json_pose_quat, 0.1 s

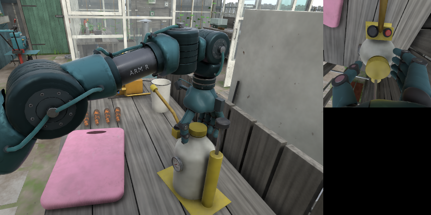R 642 -352 223, 0 0 -100, 90 -43 0, 75, tips 0 -48 145, 35 45 146, 12 45 146, -12 45 146, -35 45 146. Camera 151 -477 556, 80 39 -46, 45 -89 3
{"arm": {"position": [0.642, -0.352, 0.223], "rotation": [0.001, -0.845, -0.535, -0.001], "gripper": 0.075, "thumb": [0.000, -0.048, 0.145], "index": [0.035, 0.045, 0.146], "middle": [0.012, 0.045, 0.146], "ring": [-0.012, 0.045, 0.146], "little": [-0.035, 0.045, 0.146]}}

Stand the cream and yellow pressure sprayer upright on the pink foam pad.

{"arm": {"position": [0.643, -0.352, 0.224], "rotation": [0.000, -0.845, -0.535, -0.001], "gripper": 0.070, "thumb": [0.000, -0.038, 0.145], "index": [0.035, 0.045, 0.147], "middle": [0.012, 0.039, 0.146], "ring": [-0.012, 0.039, 0.146], "little": [-0.035, 0.045, 0.147]}}
